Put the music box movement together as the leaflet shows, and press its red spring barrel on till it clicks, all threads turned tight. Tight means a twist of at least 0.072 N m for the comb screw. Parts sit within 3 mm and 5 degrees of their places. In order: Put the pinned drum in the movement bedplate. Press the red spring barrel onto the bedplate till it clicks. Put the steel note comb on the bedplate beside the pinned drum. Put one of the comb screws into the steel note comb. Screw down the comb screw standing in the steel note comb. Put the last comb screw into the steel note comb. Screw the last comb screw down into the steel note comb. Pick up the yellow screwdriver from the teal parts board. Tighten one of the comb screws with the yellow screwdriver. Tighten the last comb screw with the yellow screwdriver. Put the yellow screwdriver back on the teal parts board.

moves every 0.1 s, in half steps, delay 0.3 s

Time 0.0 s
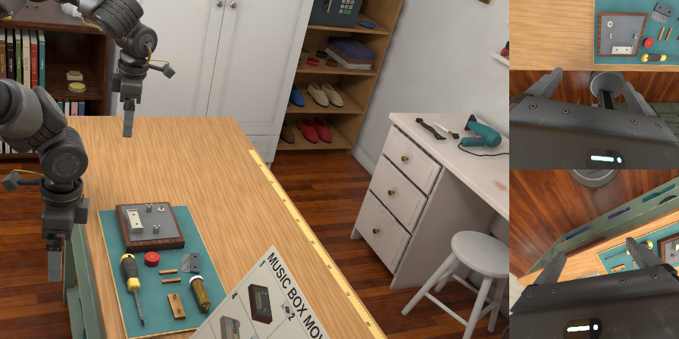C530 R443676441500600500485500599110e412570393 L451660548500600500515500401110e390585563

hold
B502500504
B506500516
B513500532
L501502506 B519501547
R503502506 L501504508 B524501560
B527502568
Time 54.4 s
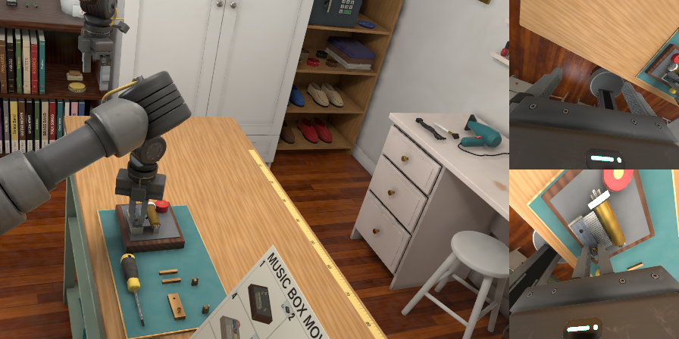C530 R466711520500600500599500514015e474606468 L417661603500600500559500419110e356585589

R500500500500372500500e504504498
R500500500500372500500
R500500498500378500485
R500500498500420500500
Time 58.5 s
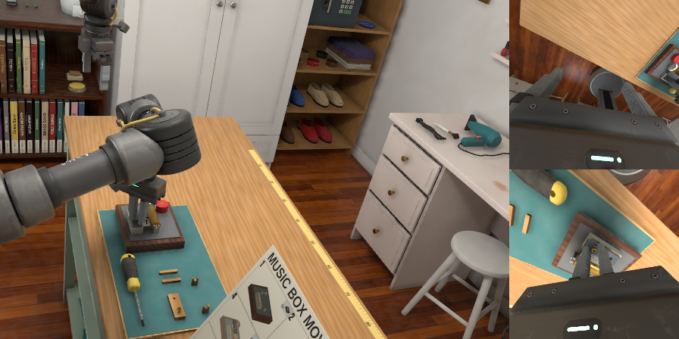C530 R466711520500600500407500537015e483621465 L417660603500600500559500419110e356585588

R500500500500370500500e488474503
R500500500500370500500
R500498500500370500500e481468506
R500498498500372500500
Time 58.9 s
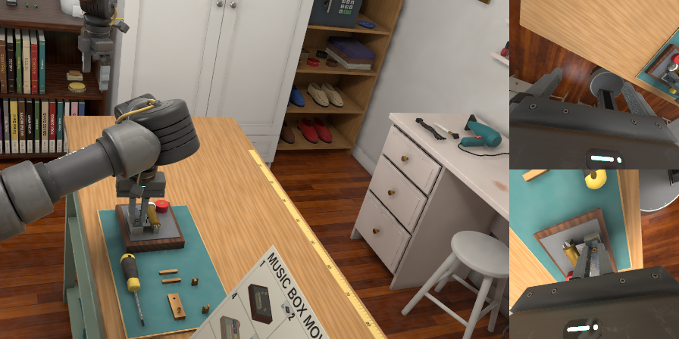C530 R466711520500600500407500463015e481616466 L417661603500600500559500419110e356585588

R500498498500370500500
R500500500500370500500
R500500500500372500500e479474510
R500500500500372500500e487484505
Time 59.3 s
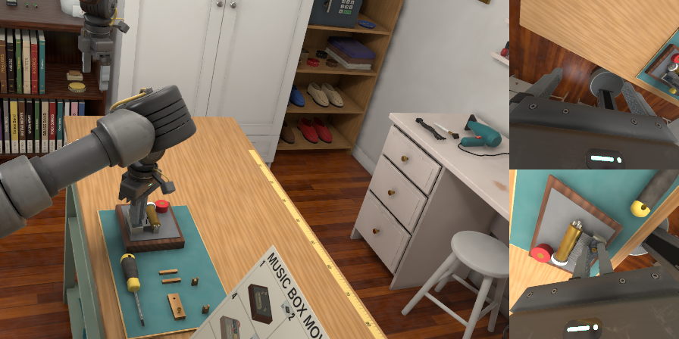C530 R466711520500600500470500404015e477610467 L417661603500600500559500419110e356585588

R500498500500372500500
R500500500500372500500e502502498
R500500500500372500500
R500500498500370500500e504504498
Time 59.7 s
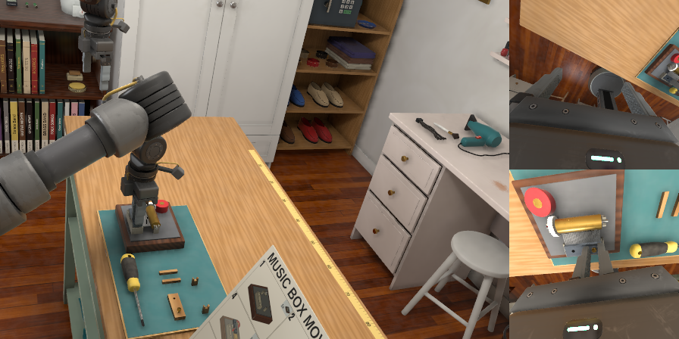C530 R466711520500600500557500418015e474606468 L417660603500600500559500419110e356585589

R500498500500370500500
R500500500500370500500e504504498
R500500500500370500500
R500502498500372500500e504504496
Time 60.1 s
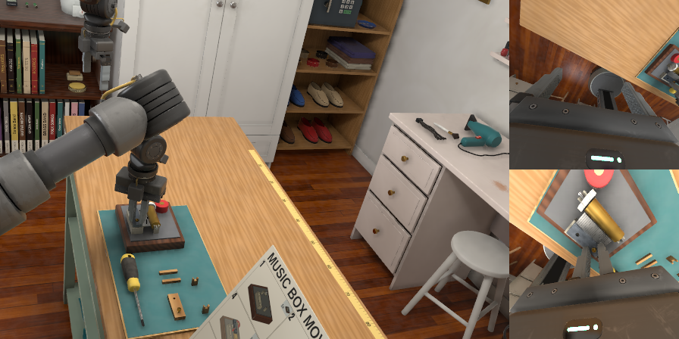C530 R466710520500600500600500503015e474606468 L417660603500600500559500419110e356585589

R500500500500372500500e502504498
R498500500500370500500e504506498
R500500500500370500500
R500500500500378500485
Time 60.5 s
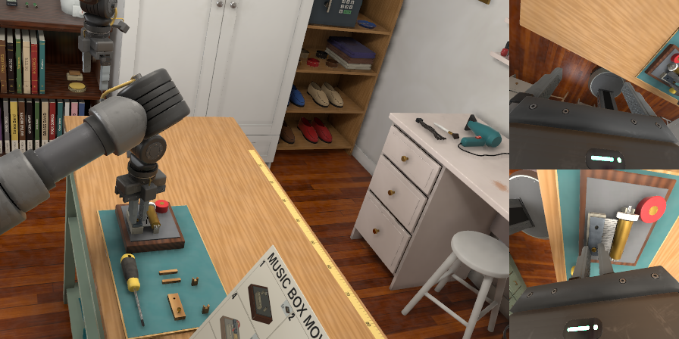C530 R466711520500600500568500573015e474605468 L417661603500600500559500419110e356585589

R500500500500422500500
R498498500500468500500
hold
hold
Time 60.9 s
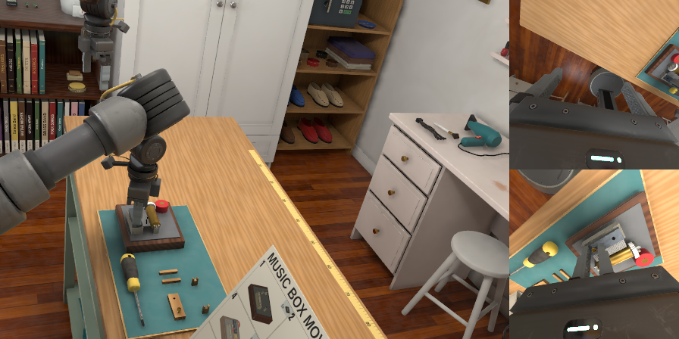C530 R466711520500600500487500599015e473605469 L417660603500600500559500419110e356585588

R500500500500500500500
R500500500500508500500
R500500500500550500500
R500500500500596500500
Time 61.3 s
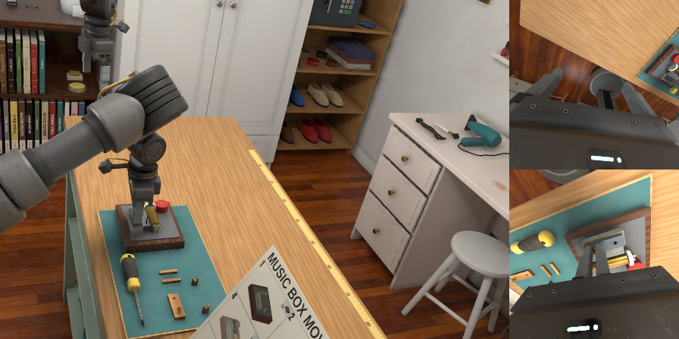C530 R466711520500600500473500596008e472604469 L417661603500600500559500419110e356585588

R500500500500622500500
R500500500500628500500
R500500500500630500500e517522494
R500500500502630500500
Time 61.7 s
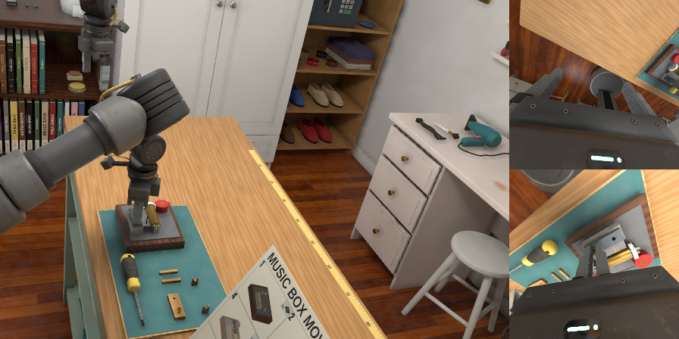C530 R466711520500600500504500600008e474606468 L417660603500600500559500419110e356585588

R500500500502630500500
R500500500502630500500
R500500500500630500500
R500500500500630500500e510522497
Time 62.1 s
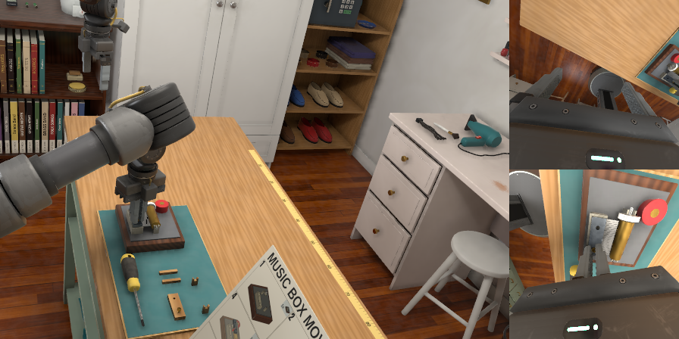C530 R466711520500600500580500559008e478611467 L417660603500600500559500419110e356585589

R500500500500628500500
R500500500500628500500
R500500500502630500500e510522497
R500500500502630500500e502502498
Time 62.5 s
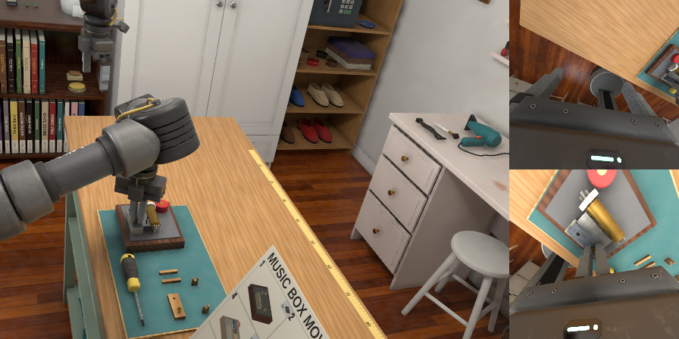C530 R466711520500600500593500463008e481617466 L417661603500600500559500419110e356585588

R500500500500630500500
R500500500500630500500e498496502
R500500500500628500500e500500500
R500500500500630500500e498494500
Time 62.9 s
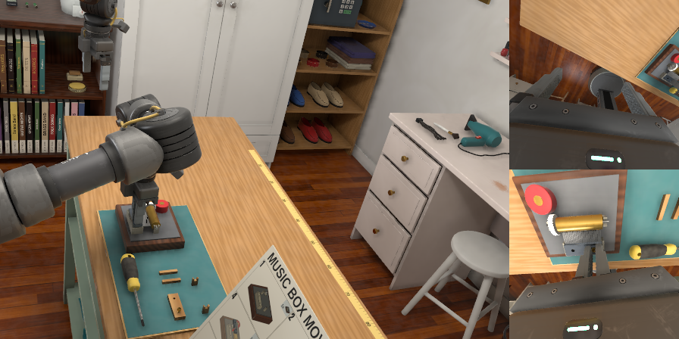C530 R466711520500600500540500408008e482620465 L417660603500600500559500419110e356585588

R500500500500630500500e500500500
R500500500500630500500e500500500
R500500500500628500500e500500500
R500500500500628500500
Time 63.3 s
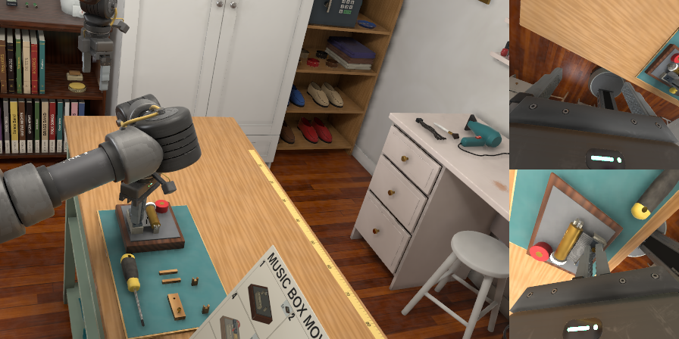C530 R466711520500600500444500417008e482619465 L417661603500600500559500419110e356585589

R500500500500628500500e500500500
R500500500500622500510e498496500
R500500500500578500507
R500500500500534500500
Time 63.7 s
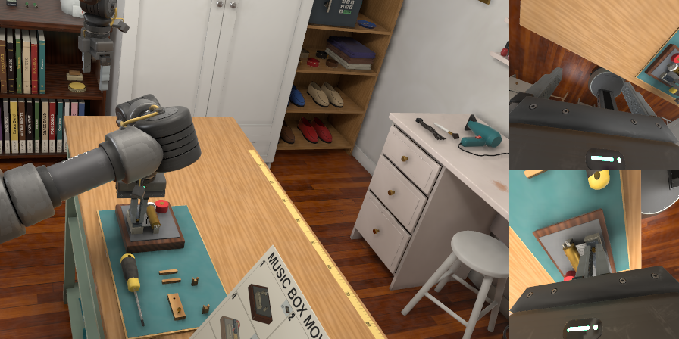C530 R466711520500600500402500481008e482620465 L417660603500600500559500419110e356585589

hold
hold
hold
hold
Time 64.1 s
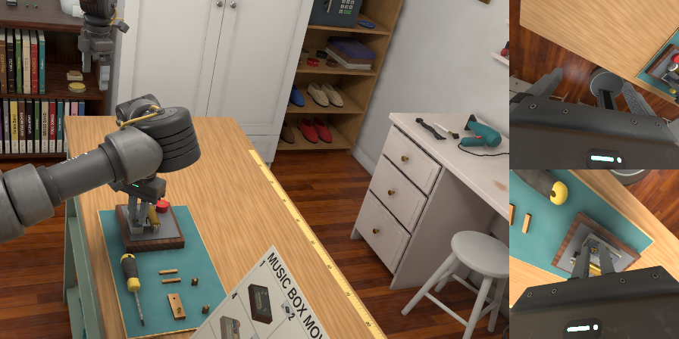C530 R466711520500600500407500538015e482620466 L417660603500600500559500419110e356585588

hold
R500498500500452500500
R500498500500402500500
R500498500500374500500e488472503
R498500500500370500500
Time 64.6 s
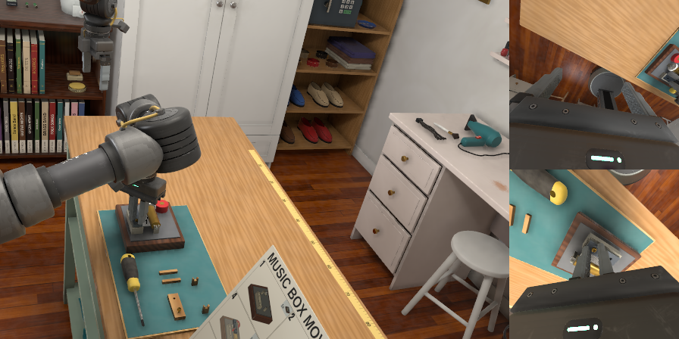C530 R466711520500600500407500536015e482620465 L417660603500600500559500419110e356585588

R500498500500370500500
R500500498500370500500e485472505
R500500498500370500500
R500500500500370500500
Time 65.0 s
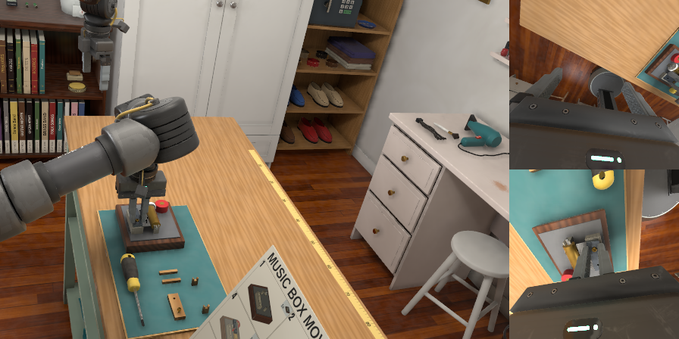C530 R466711520500600500412500453015e480616466 L417660603500600500559500419110e356585588

R498498500500370500500e483474506
R500498500500372500500
R500500500500372500500
R500500500500370500500e490488503
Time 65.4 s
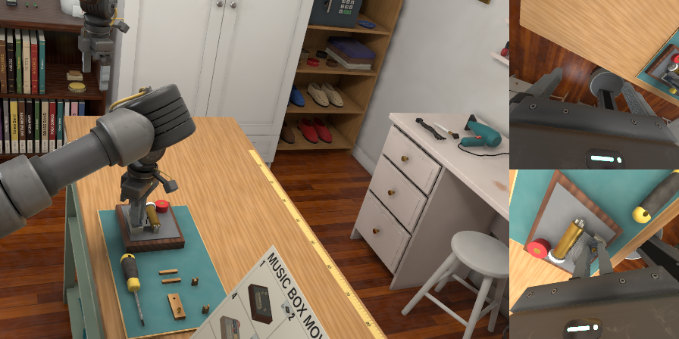C530 R466711520500600500482500402015e477611467 L417660603500600500559500419110e356585588

R500500500500370500500
R500500498500370500500e500500498
R500498500500370500500
R500500500500372500500e504504498
